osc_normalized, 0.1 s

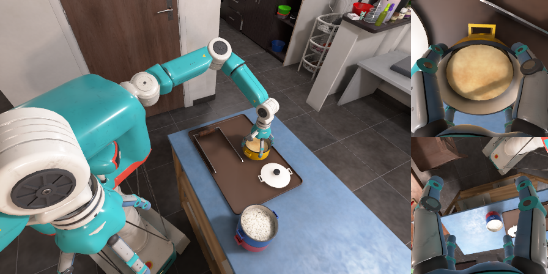R 404 -110 1262, 0 0 -100, 0 100 0, 126, tips 0 -73 123, 72 0 123, 0 72 123, -72 0 123. L 396 566 850, 1 -1 -100, -78 -62 0, 119, tips 0 66 124, 65 0 123, 0 -66 123, -66 0 123. Base. Camera 586 -119 1632, -39 55 -74, 81 59 2

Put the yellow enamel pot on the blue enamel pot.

[0.000, 0.000, 0.000, 0.000, 0.000, 0.000, -1.00, 0.000, 0.000, 0.000, 0.000, 0.000, 0.000, 0.000, 0.000, 0.000, 0.000, 0.000, 0.000, 0.007, -0.013, 0.043, 0.000, 0.000, 0.000, -0.63, 0.000, -0.012, -0.001, -0.011, 0.000, -0.006, 0.000, 0.012, -0.002, 0.014, 0.000, -0.005, 0.000, 0.000, 0.000]
